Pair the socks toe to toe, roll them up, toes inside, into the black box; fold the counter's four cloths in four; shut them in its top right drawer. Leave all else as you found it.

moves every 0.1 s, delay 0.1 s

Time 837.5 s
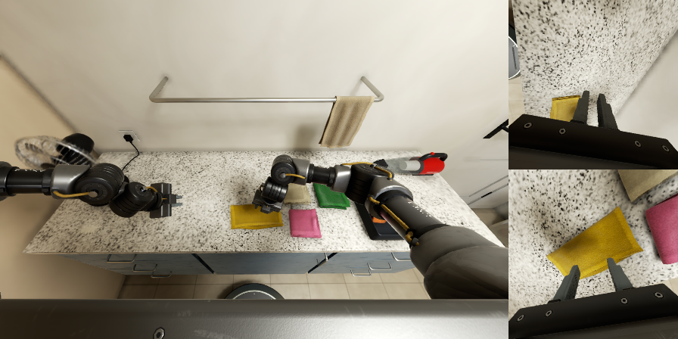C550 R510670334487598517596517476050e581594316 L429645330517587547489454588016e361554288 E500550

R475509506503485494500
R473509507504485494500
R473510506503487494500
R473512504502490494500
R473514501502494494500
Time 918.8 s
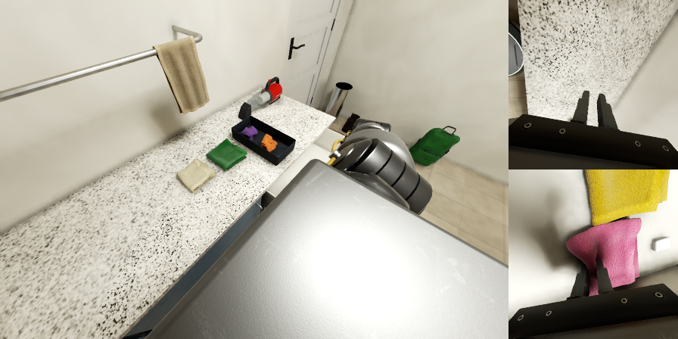C552 R612718363514598515565479573013e592587351 L377597242477587544427454551016e369520159 E452552

R496500495500500500540
R494499493500500501540
R493499493500500501540
R494499493500500500528
R495500494
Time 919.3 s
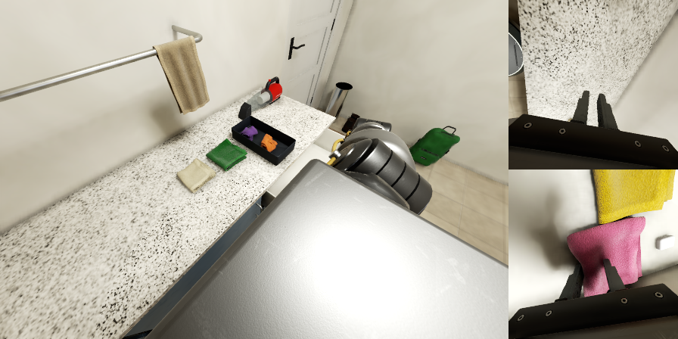C552 R609718361513598516565479573044e592587351 L377597242477587544427454551016e369520159 E452552

hold
R499500499
hold
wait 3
R498491499
R496482498
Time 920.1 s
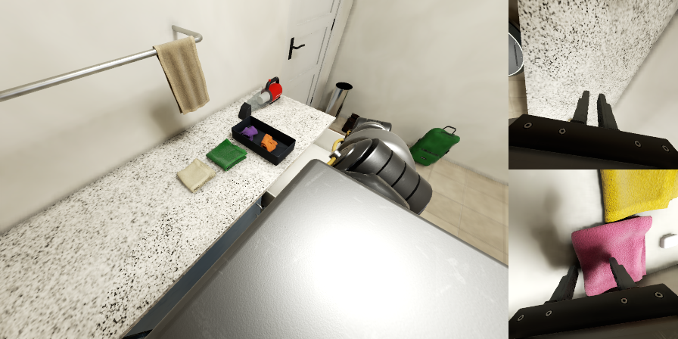C552 R608718359514598516565479573058e592587351 L377597242477587544427454551016e369520159 E452552

R493477498
R490475498500500501500
R485475500500500502500
R481474501499500503500
R479475502499499504500
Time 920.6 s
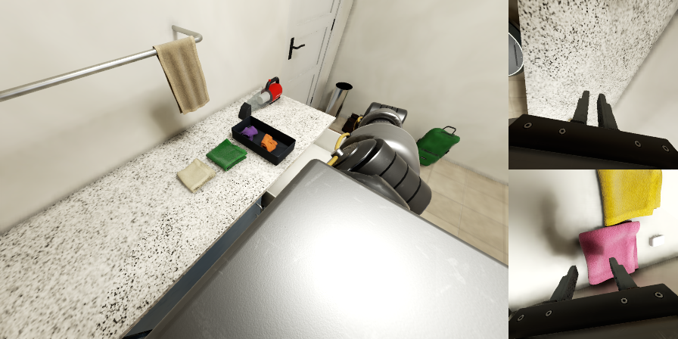C552 R604706358513598516565480573058e597574354 L377597242477587544427454551016e369520159 E452552

R479475501500500504500
R480476501500500504500
R482478502500500503500
R484480502499500503500
R486484501
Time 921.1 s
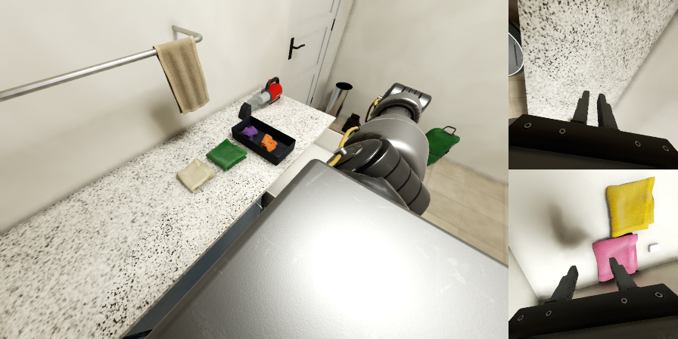C552 R593693359506599515566484574058e601562353 L377597242477587544427454551016e369520159 E452552

R492490500500500501500
R497497500
hold
hold
R495487505500500502500
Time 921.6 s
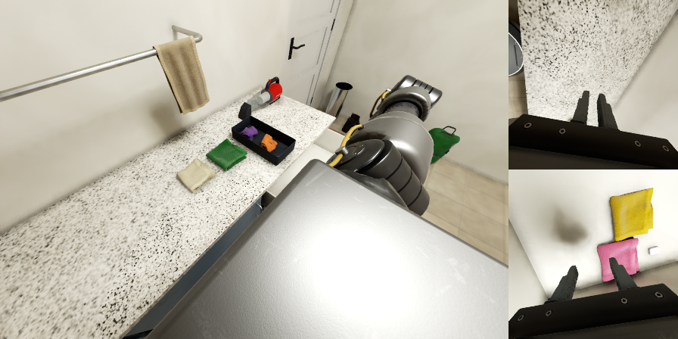C552 R589688359504599515566486574058e603558353 L377597242477587544427454551016e369520159 E452552

R490475509499500503500
R489469511499500503500
R488468511500499503500
R487467511500499503500
R487467511499500503500
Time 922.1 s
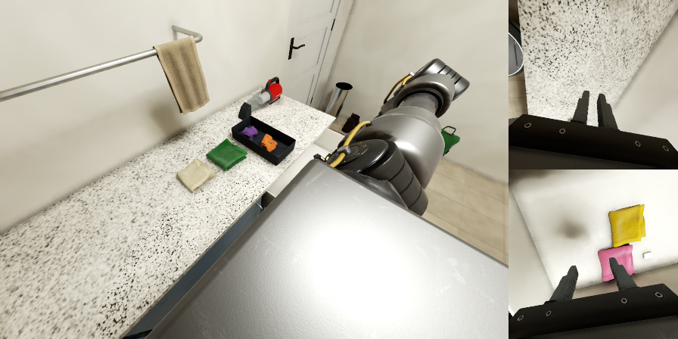C552 R584675364499599515566489574058e607549350 L377597242477587544427454551016e369520159 E452552

R487467512499500503500e513482486
R486466513499500503500e512484486
R484465513499500504500
R483465513499500503500
R478465515500500503500
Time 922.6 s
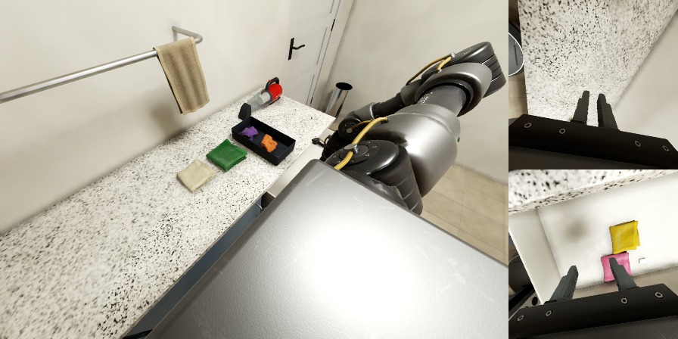C552 R576657371493599513567495574058e613539343 L377598242477587544427454551016e368520159 E452552

R475467516500499503500
R472467517500499503500
R471465518500500503500
R469464518500500503500
R468465518500500503500
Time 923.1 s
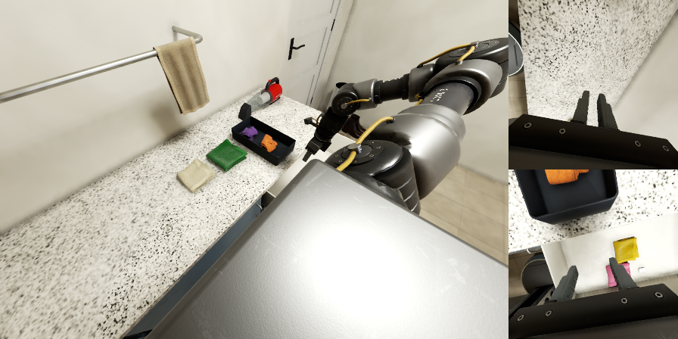C552 R562639379488598513566498575058e614536342 L377598242477587544427454551016e369520159 E452552

R462472516501500504500
R456481513502500504500
R450491509503500504500
R445497507503500504500
R444500506504500504500
